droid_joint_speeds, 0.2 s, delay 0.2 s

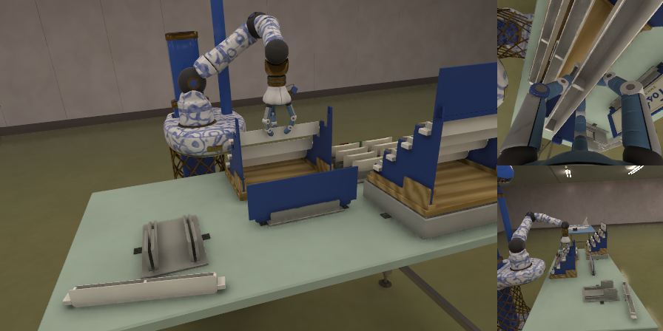R joints -90 55 -82 111 57 75 -13, 392 234 188, -6 -1 -100, 100 0 -6, 39, tips 0 -21 150, 26 16 147, -26 16 148. Torso joints 521. Base. Camera 1435 -126 492, -91 22 -36, 26 96 -7

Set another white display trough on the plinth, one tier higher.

[0.04, 0.04, 0.10, 0.03, 0.07, -0.09, -0.03, 0.83, 0.000, 0.000, 0.000, 0.000, 0.000, 0.000, 0.000, 0.000, 0.000, 0.000, 0.000, 0.000, 0.00]
